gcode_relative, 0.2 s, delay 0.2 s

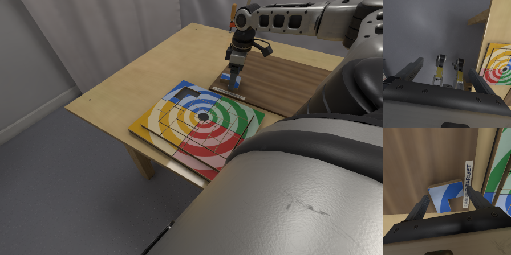R 358 -562 799, 0 0 -100, -40 92 0, 91. L 388 111 1068, 0 0 -100, 0 -100 0, 110. Base. Head -46 52. Camera 93 -54 1188, 43 -45 -78, -72 -70 0

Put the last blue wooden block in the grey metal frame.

G4 P0
